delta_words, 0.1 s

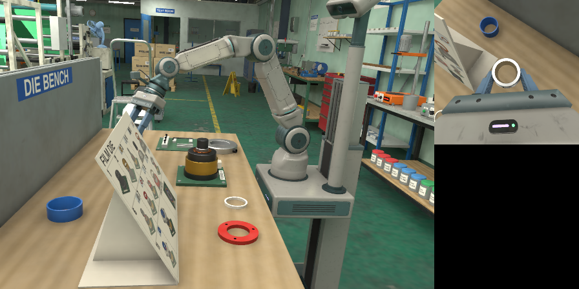R -248 283 1100, -40 82 -40, -71 0 71, 57. Base. Camera 471, 2 28 96, 100 -6 0

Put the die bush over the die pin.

R right 47 up 21 away 28 cw 11 close 10
